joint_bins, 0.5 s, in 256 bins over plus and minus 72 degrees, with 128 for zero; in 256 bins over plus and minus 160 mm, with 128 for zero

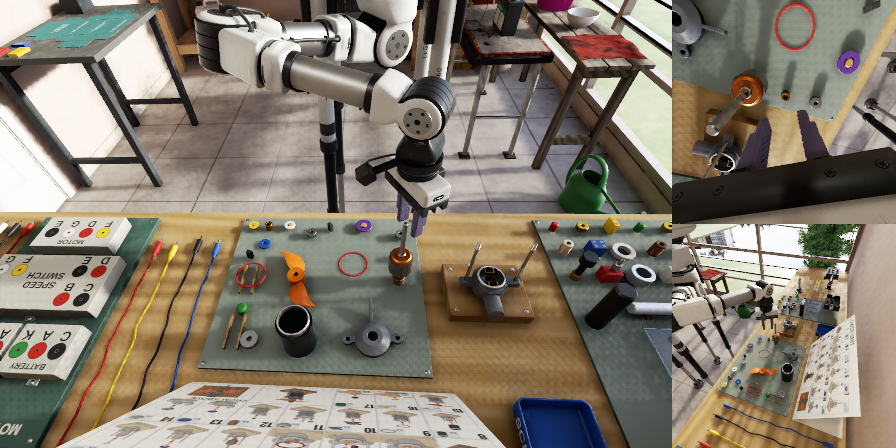R joints 56 103 -88 122 -78 84 -54, 642 48 113, 0 0 -100, -87 -50 0, 32. Torso joints 607. Base. Camera 1071 -28 582, -67 -9 -74, -7 100 -6

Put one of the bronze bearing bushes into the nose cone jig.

127 126 124 129 124 125 129 75 128 128 128 128
